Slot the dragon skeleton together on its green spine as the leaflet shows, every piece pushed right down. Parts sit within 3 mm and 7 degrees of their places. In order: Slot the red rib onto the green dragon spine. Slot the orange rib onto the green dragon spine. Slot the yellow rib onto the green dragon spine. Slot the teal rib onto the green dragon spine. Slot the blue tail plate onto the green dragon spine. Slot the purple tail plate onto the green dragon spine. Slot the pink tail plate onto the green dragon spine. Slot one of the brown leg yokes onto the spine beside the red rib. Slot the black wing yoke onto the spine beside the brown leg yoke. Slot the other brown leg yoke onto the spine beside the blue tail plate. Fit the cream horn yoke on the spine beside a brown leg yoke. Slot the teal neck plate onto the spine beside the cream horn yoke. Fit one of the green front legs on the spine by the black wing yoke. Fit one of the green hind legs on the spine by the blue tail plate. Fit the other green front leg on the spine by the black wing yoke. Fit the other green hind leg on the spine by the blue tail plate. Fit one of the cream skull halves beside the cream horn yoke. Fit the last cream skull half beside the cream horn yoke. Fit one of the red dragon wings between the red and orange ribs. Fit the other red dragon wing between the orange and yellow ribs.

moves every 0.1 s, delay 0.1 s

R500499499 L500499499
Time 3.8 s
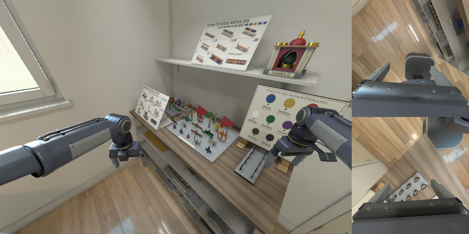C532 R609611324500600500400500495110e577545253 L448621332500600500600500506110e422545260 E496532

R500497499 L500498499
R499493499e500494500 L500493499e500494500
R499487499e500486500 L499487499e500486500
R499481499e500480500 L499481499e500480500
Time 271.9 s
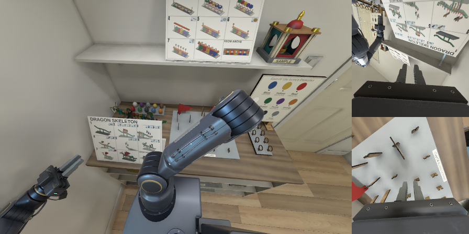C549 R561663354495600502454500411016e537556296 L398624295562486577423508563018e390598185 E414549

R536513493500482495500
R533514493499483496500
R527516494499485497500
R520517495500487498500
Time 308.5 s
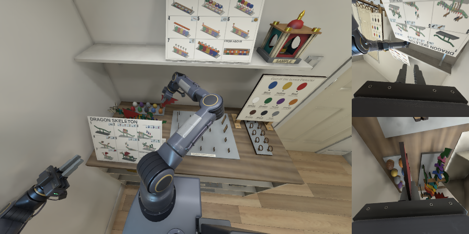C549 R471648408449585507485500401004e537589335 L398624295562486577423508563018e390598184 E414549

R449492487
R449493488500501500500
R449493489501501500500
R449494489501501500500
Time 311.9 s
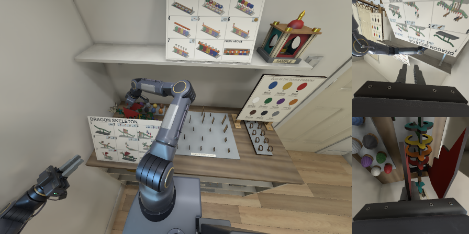C549 R414652398448585504482494402004e508584351 L398624295562486577423508563018e390598184 E414549

R500503499501500499500
R500503498502500498500
R501501498503501498500
R501500498
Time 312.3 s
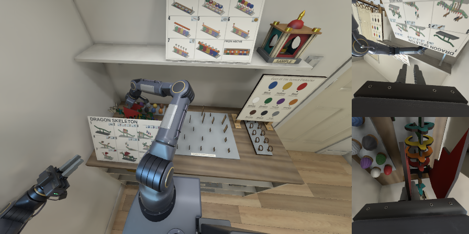C549 R414654398449586505481495402004e507584352 L398624295562486577423508563018e390598184 E414549

R501499498502500499500
hold
R501498498501500500500
R501498498501500500500
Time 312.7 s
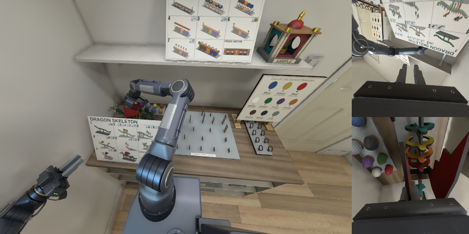C549 R414654398450587508481498402004e506583351 L398624295562486577423508563018e390598184 E414549

hold
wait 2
R501499499500500500510
R501499499500500500509
hold
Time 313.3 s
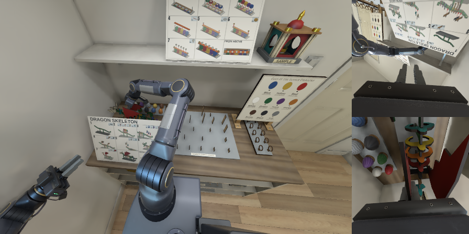C549 R414653398451587509481499402004e507582351 L398624295562486577423508563018e390598184 E414549

hold
hold
hold
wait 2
R501499499500500500487
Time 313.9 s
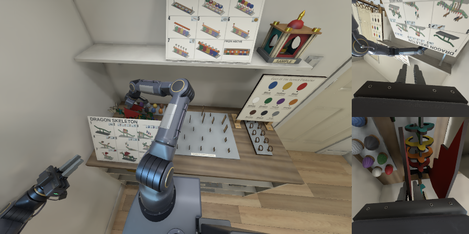C549 R414653398451587508481499402013e506582351 L398624295562486577423508563018e390598184 E414549

hold
hold
hold
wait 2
R499499499500500497500
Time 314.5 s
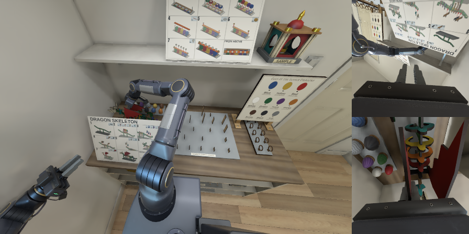C549 R414654398451587508481499402004e506582351 L398624295562486577423508563018e390598184 E414549

R498499499500500493500
R498500499500500491500
R498500499499499492500
hold
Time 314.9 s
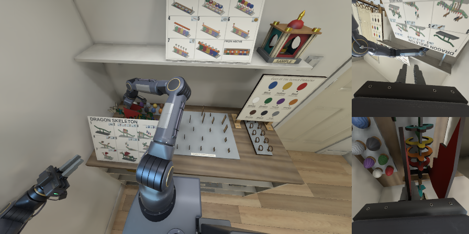C549 R413654398458590508481500402004e502580352 L398624295562486577423508563018e390598184 E414549

R501499499499500499500
hold
R501499499
hold
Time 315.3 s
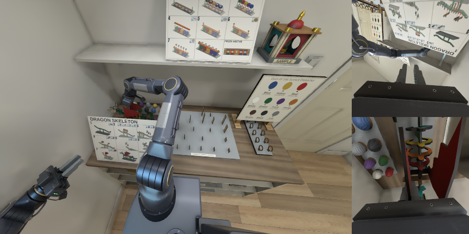C549 R413654398462592506481499402004e499580352 L398624295562486577423508563018e390598184 E414549

hold
hold
R501499499500500500510
R501499499500500500509
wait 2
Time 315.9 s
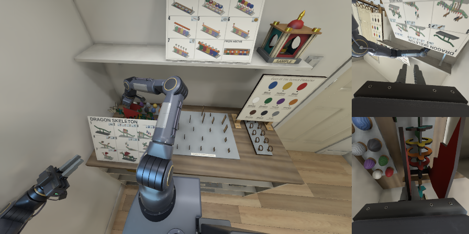C549 R413654398462592506481499402004e499580352 L398624295562486577423508563018e390598184 E414549

hold
hold
hold
hold
R490493501
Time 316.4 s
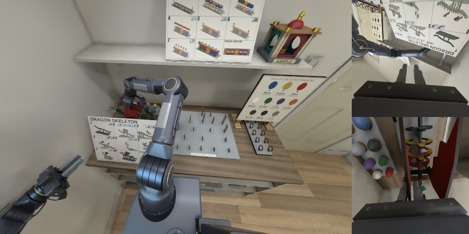C549 R413654398462592506481499402013e499580352 L398624295562486577423508563018e390598184 E414549

R479486502
R473481501
R473477497500501499500
R480472485499502498500
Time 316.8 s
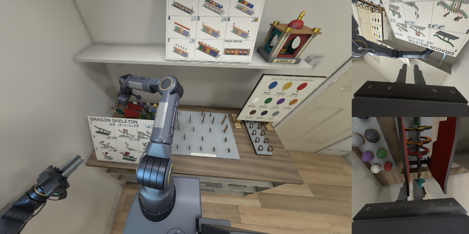C549 R405649399462592506482499402013e493580354 L398624295562486577423508563018e390598184 E414549

R487467472499502498537
R498468463499501498500
R505469458499500498500
R510471457500500497500e508465474
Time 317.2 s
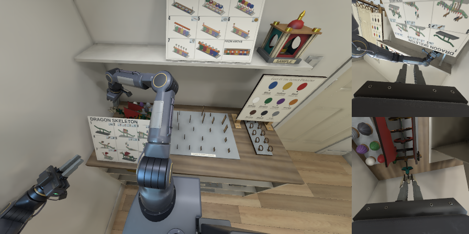C549 R399638391464593506479498402013e489571349 L399624295562486577423508563018e390598184 E414549

R512472457
R513473456500500498500
R515474455500500498500
R515475456500499498500
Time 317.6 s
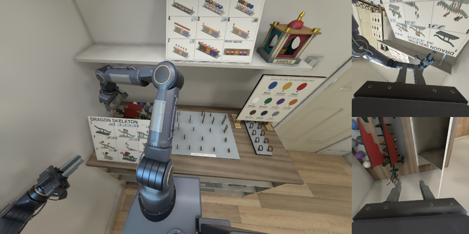C549 R403626373468594506479499402050e494556336 L398624295562486577423508563018e390598184 E414549

R515477458500499498500e512480469
R515477458500499498500e520494484
R516476457500499498500e525504496
R517476457500500498500e524509501
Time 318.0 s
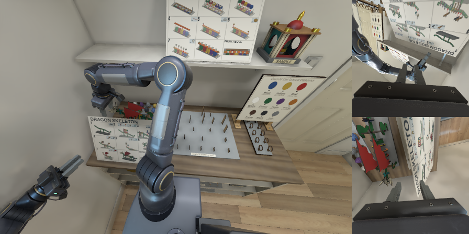C549 R409615352471596507480501402050e500547323 L398624295562486577423508563018e390598185 E414549

R517477455500500498500
R517478454500499498500
R517479453500499498500
R518482453499499498500
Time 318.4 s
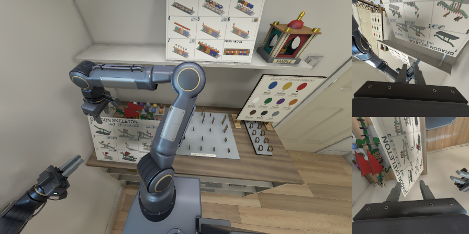C549 R416606333474596507480502402050e509551323 L398624295562486577423508563018e390598185 E414549

R518483452499500498500e506506505
R518484452499500498500e502505506
R518486451498499498500
R517488453
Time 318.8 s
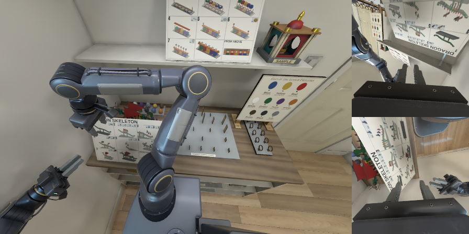C549 R423599313477597507481503402050e512553325 L398624295562486577423508563018e390598185 E414549

R516490456498500499500
R514493463498500498500
R512494469
R508496479
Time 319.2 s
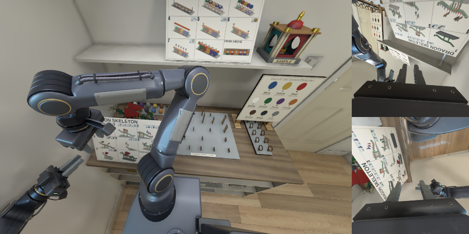C549 R429595294480598505481501402050e510552325 L398624295562486577423508563018e390598185 E414549

R505497487499500500500
R503498493
hold
hold
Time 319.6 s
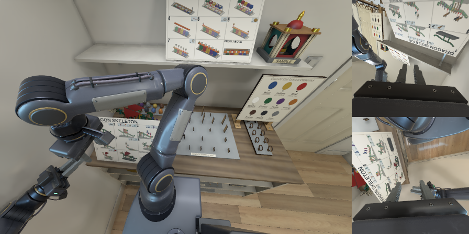C549 R431594288481598504481500402050e509551325 L398624295562486577423508563018e390598185 E414549

hold
hold
hold
hold
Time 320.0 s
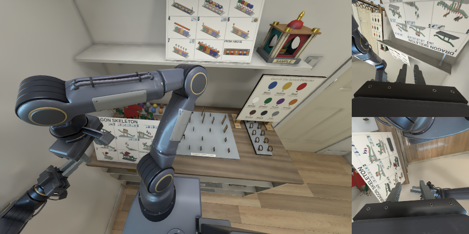C549 R431594288481598504481500402050e509552325 L398624295562486577423508563018e390598185 E414549

hold
hold
hold
hold
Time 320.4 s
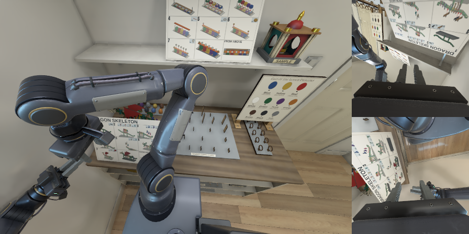C549 R431594288481598504481500402050e509552325 L398624295562486577423508563018e390598185 E414549

done
